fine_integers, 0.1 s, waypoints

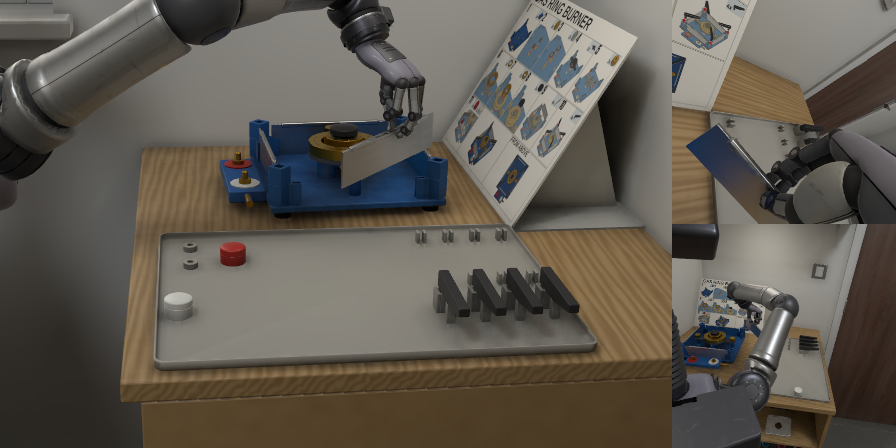R 536 -322 146, 0 0 -100, 15 -99 0, 2, tips 12 31 104, 20 45 106, 5 46 105, -8 36 47. Base. Camera -393 -1390 549, 57 74 -36, 79 -61 2
53617,-32220,14606,31302,2342,-33,249,1199,3087,10424,1967,4543,10560,509,4647,10518,-825,3582,4695,0,0,0

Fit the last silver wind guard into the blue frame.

55060,-27032,15606,31046,-4770,-65,36,1366,4305,9990,1868,3916,10306,533,4199,10251,-820,3491,4770,11,5,8
